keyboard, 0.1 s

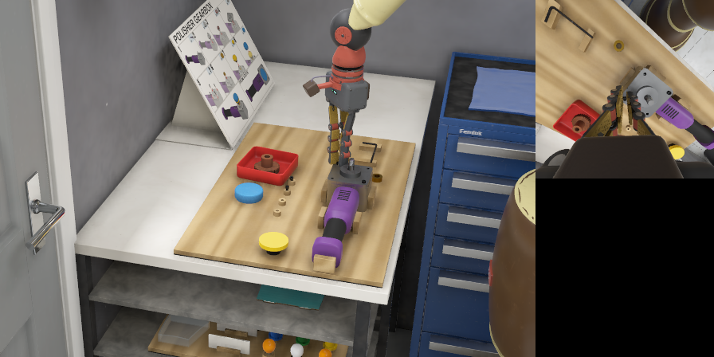R 176 849 1672, 0 100 0, 43 0 -90, 6. Base. Camera 943, 1 48 88, 100 -2 0

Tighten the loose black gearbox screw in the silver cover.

> x6
